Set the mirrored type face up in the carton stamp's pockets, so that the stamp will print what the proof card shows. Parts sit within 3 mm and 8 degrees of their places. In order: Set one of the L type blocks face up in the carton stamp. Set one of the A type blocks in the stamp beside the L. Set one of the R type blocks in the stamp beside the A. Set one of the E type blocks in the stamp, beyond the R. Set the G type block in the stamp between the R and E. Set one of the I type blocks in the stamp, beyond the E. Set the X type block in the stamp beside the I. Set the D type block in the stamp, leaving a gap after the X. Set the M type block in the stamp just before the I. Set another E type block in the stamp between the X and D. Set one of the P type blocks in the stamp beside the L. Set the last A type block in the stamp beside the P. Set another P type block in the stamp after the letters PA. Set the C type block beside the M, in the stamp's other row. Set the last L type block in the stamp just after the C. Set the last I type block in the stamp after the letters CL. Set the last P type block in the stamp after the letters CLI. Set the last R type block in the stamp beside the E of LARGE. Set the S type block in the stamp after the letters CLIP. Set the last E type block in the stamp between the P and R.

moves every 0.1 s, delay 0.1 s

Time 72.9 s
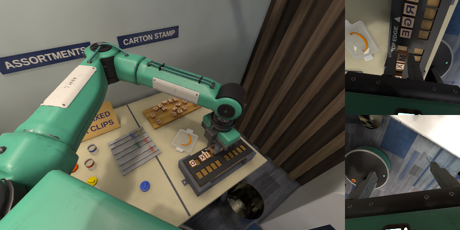C545 R651562252500600500593500463110e631506161 L536612325500600500551500414021e450550358 E522545

L499500499500500500500
L498505499499499500500
L498510499
L498511500
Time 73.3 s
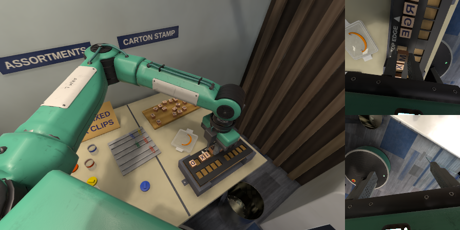C545 R651562252499600500593500463110e631506161 L536614325500600499552500415021e449551358 E522545

L499510499
L499510499
L499511500
L499510500
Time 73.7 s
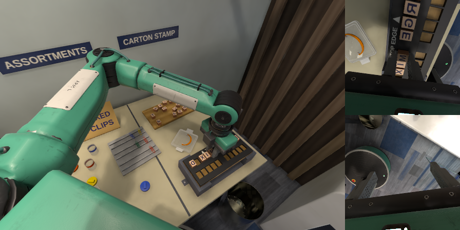C545 R651562252499600500593500463110e631506161 L536618325500600500552500415021e449554358 E522545

L499510499
hold
hold
hold
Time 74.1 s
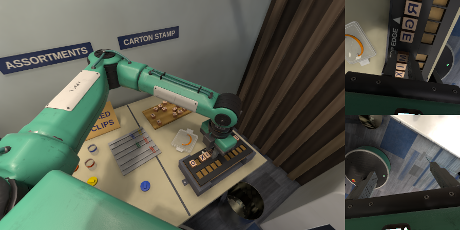C545 R652563252500600500593500463110e631506162 L536619325500600500552500415021e450555359 E522545

hold
L499503499
L499500499499500500512
L499499499
hold
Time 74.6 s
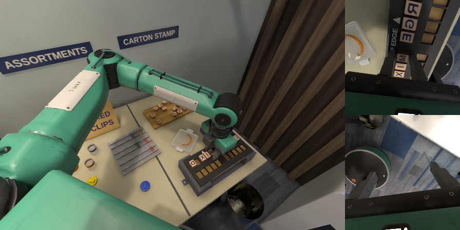C545 R651562252499600500593500463110e631506161 L536619325499600499552500415033e450555358 E522545

hold
L499497499
L499489500
L499480502
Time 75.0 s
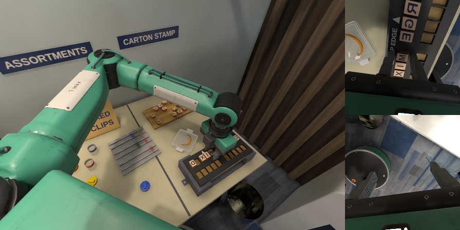C545 R651562252500600500593500463110e631506161 L536618325500600499552500415033e450554358 E522545

L498474513
L498474528501500500497e489484500
L497481547e484488500
L496490561500501500500e483495500
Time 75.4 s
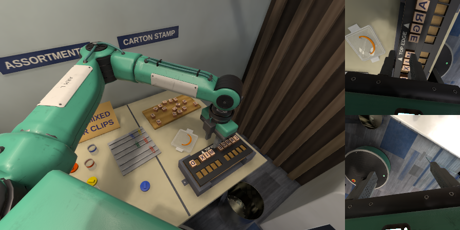C545 R651562252500600500593500463110e631506161 L535608336500600500552500415030e445548358 E522545

L495498567e486501500
L495502568500501500500
L495507567501502500500
L495509567
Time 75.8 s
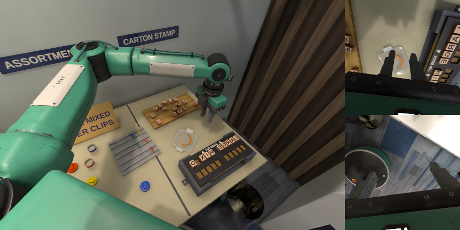C545 R651562252500600500593500463110e631506161 L533608364500600499550499413030e441550358 E522545

L495513567501501500500e506507500
L495516567501501500500e514509501
L496521563501501500500e518513501
L496526557501501500500e523514500
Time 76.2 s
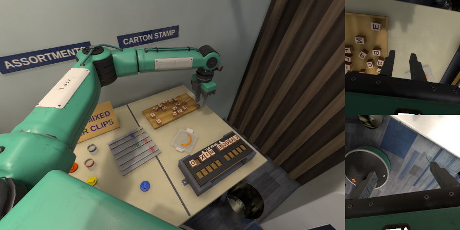C545 R652563252500600500593500463110e631506161 L531616392500600498549499413030e445554358 E522545

L497529542501501500500
L498524526
L499515511
hold
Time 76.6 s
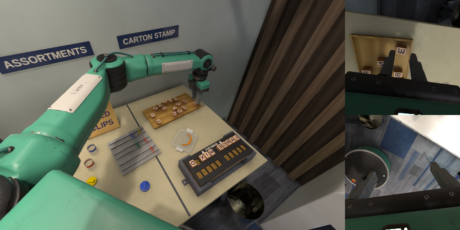C545 R651562252500600500593500463110e630506161 L530625405499600498548499412030e451559358 E522545

hold
hold
L500505499501500499500
L500510499
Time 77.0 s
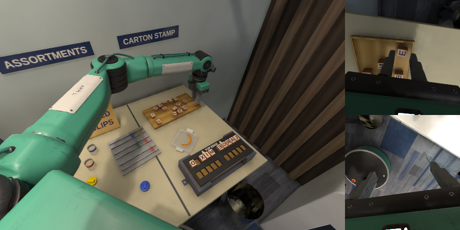C545 R651562252499600500593500463110e631506161 L530626405500600499548500412030e450559358 E522545

L499511499
L499508500
L499505499
L499503499501500500470
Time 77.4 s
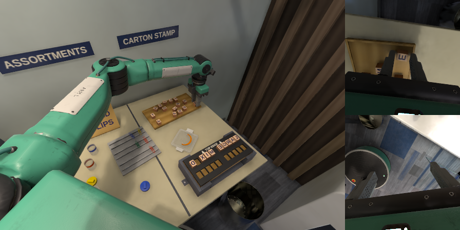C545 R651562252499600500593500463110e631506161 L530630405500600500548500412030e451562358 E522545

hold
hold
hold
L499497500
L499488500
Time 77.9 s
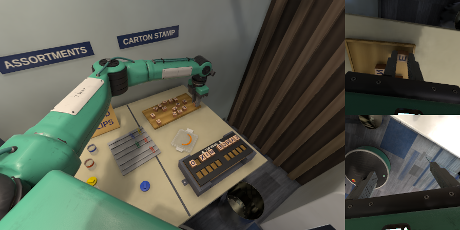C545 R651562252499600500593500463110e631506161 L530630405500600500548500412021e450562358 E522545

L499477498500501500500
L498472492500507500500
L497473485499516500500
L496475473499529500500e486485501
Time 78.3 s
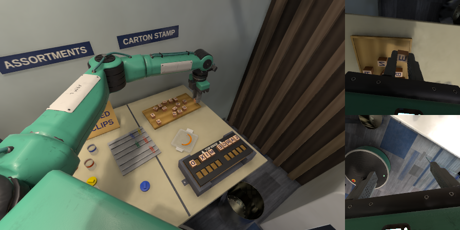C545 R651562252499600500593500463110e631506161 L530620402500600500538500408021e448557358 E522545

L496478461500540500500e480486500
L495482454500546500500e481490500
L494486451499549500500e481493499
L494489450499550500500
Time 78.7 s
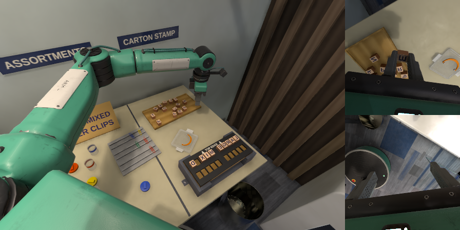C545 R651562252499600500593500463110e631506161 L528612384500600500475500403021e439552358 E522545

L494491450500550500500
L494492449500550500500
L494494449499550501500e493496500
L494495449499551501500e496496499
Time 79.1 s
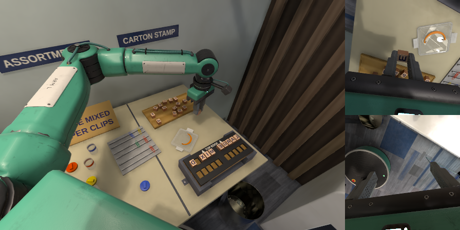C545 R652562252499600500593500463110e631506161 L526609363500600500417500445021e434551358 E522545

L495496450500550500500e497499500
L494499449499550500500e500502500
L494496450499550500500e504497500
L493501449500550500500e507501500
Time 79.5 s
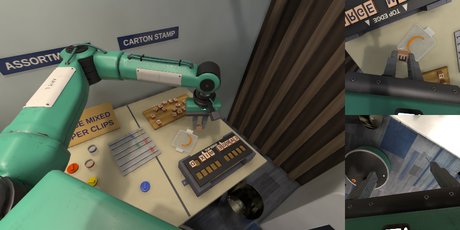C545 R652562252499600500593500463110e631506161 L525608342500600500401500515021e434550358 E522545

L494500450500550500500e509502501
L495502453499547500500e512502501
L495504457499543500500
L496506467499532500500
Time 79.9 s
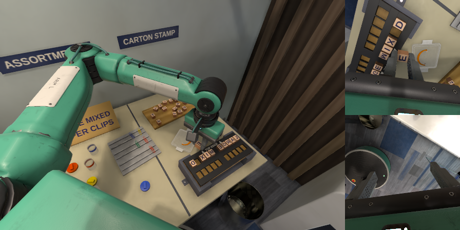C545 R652562252499600500593500463110e631506161 L523609322500600500434500575021e438550358 E522545

L497506479500520500500
L498505489500509500500
hold
hold
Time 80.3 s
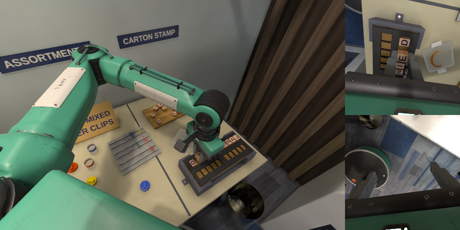C545 R652562252499600500593500463110e631506161 L523611317499600500449500586021e440552358 E522545

hold
hold
Re503495501 L498505500500500499500
L498510500
L498512499
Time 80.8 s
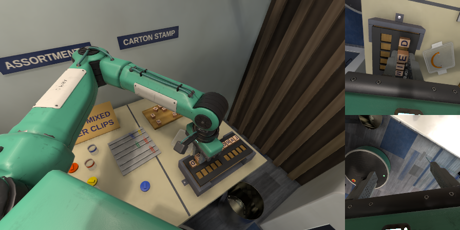C545 R652564252500600500593500463110e631506161 L522615317500600500448500586021e440554358 E522545

L499512499
L500510500
L499510500
L499510499
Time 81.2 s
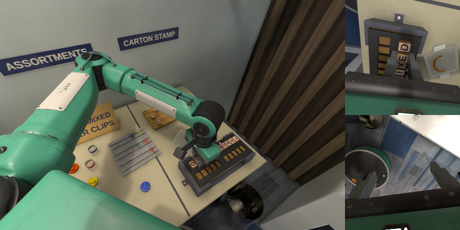C545 R651564252499600500593500463110e631506161 L522620317500600500448500586021e440557358 E522545

L499510499
L499509499
hold
hold
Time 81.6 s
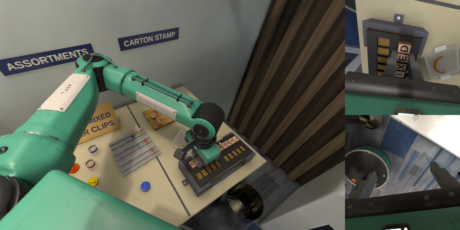C545 R652564252500600500593500463110e631506162 L523621317500600500449500586021e440558359 E522545

hold
L499504499
L499501499500500499512
L499500499
hold
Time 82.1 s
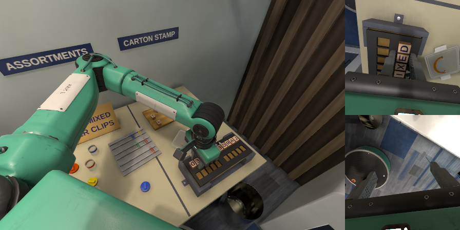C545 R652564252499600500593500463110e631506161 L522621317500600500449500586033e440558358 E522545

L499498499500500500500
L499497500
L499489500
L498479501
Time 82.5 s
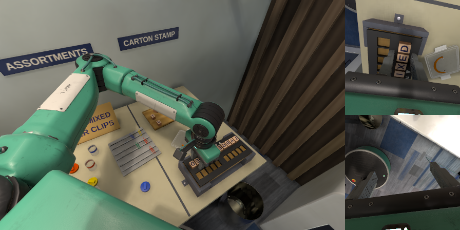C545 R651564252499600500593500463110e631506161 L522619317500600500449500586033e440557358 E522545

L493474508
L487475518500499500497
L477482531
L470489543
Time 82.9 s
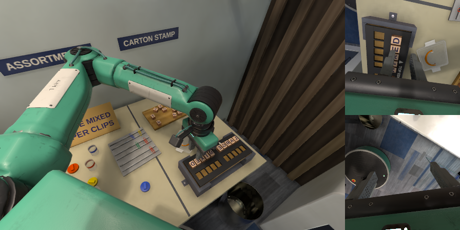C545 R651564252499600500593500463110e631506161 L517609324500600500448500585030e430552358 E522545

L466497548e450498490
L465503549500499500500e453500488
L466507548
L466510549
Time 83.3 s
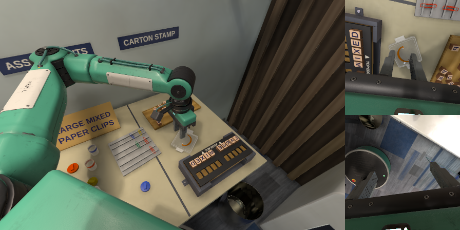C545 R652564252500600500593500463110e631506161 L503610345500600499447501585030e410552352 E522545

L466514548501499500500
L467517546
L469522543500499500500
L472526538500499500500e485508492
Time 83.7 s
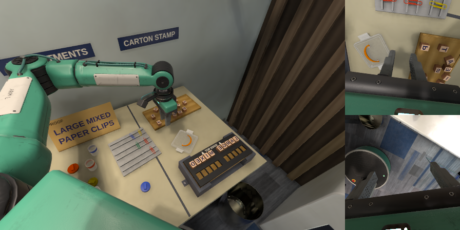C545 R652564252500600500593500463110e631506161 L489618364501600499446501584030e398556347 E522545

L480526527
L490522514
L496513505
hold
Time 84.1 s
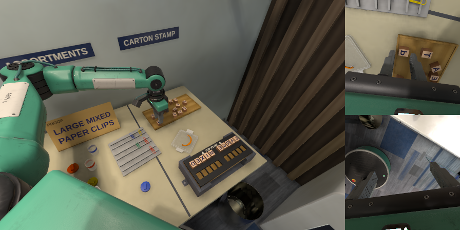C545 R652563252500600500593500463110e631506161 L483626372500600499446501584030e395559345 E522545

hold
L499499499
L499500500
L499505500501499500500
L500509500501499501500
